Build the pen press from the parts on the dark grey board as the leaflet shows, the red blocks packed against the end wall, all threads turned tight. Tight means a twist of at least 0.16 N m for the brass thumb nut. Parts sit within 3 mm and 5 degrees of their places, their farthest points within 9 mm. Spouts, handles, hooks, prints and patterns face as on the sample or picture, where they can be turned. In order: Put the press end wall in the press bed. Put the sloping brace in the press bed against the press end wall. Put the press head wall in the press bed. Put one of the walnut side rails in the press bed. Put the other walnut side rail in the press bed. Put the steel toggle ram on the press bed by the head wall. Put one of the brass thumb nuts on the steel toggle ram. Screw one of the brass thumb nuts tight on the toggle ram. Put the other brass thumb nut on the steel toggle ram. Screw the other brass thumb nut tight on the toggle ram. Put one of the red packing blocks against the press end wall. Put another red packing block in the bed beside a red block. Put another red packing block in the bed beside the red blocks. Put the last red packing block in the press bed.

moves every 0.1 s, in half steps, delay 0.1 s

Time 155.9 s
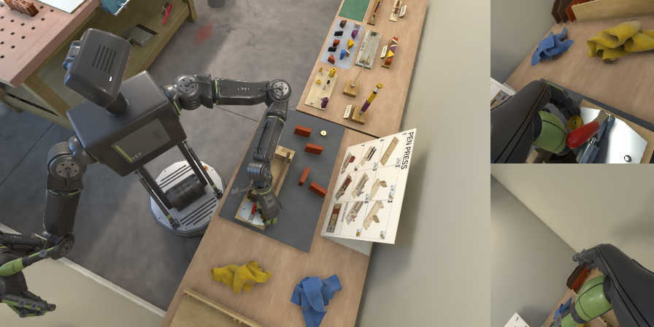C566 R385651248599509513513495401096t515488623i521606624m504606625r487607622l472604602e328723275 L511742302489599492446501584021t515471624i524436626m506435625r490460566l479461560e523684400

L500498502500532502500t501486496i499506498m500505498r500500498l500500498
L500500502500560502500t502476491i498510496m499509496r500500497
L500498502500570500500t503473490i498512496m499512496l501500497e502480502
L500496500500568500500t501473489i498514495m500511495r500500497
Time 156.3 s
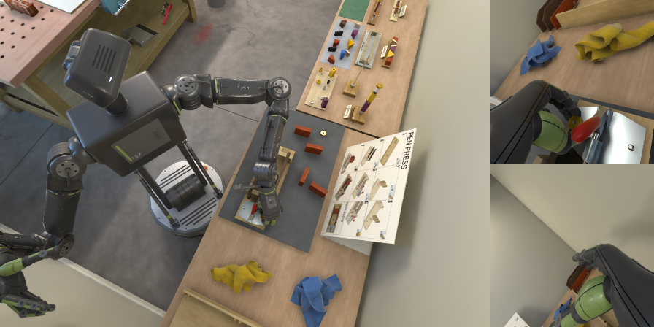C566 R385651248599509513513495401096t515488623i521606624m504606625r487607622l472604602e328723275 L511742302486599496466500594017t517469624i524437625m506437624r490460564l479461558e523682402

L500496498500568500500t498474489i498515495r500500497l501499497
L498496498498570500500
L498496500498562500500t493475489m500509496r500499497l500500498
L498496500498534502500t492476490i498513496m500508497l500500498
